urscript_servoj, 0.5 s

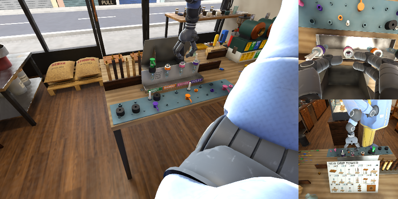R joints -7 125 -14 92 -64 36 33, 561 -828 992, 2 4 -100, 42 91 4, 28, tips 0 -26 158, 15 24 160, -15 24 160. Torso joints 551. Base. Camera 114 -68 1374, 54 -52 -66, -70 -71 0
servoj([-0.1204, 2.1804, -0.2494, 1.6059, -1.1249, 0.6202, 0.5752])
rq_move(208)
set_thumb([0.000, -0.026, 0.158])
set_index([0.015, 0.024, 0.160])
set_middle([-0.015, 0.024, 0.160])
set_torso([0.551])
set_base([0.000, 0.000, 0.0000])

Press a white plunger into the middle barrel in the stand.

servoj([-0.1119, 2.2253, -0.2409, 1.5769, -1.1596, 0.6792, 0.5440])
set_base([0.000, 0.000, -0.0001])
